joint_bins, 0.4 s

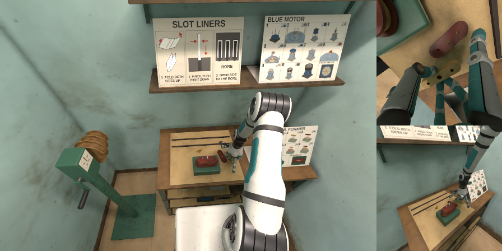R joints 19 57 101 -1 21 63, 540 -161 873, 1 -1 -100, 16 -99 1, 18, tips 0 -18 146, 97 -31 142, 8 15 145, -7 14 146, -100 -33 139. Torso joints 860. Base. Camera 22 179 1805, 67 -5 -74, -7 -100 0

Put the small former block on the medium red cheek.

105 90 158 131 136 56 5 128 128 128 127 128 129 129 127 128 126 127 128 134 130 132 128 128 128 128
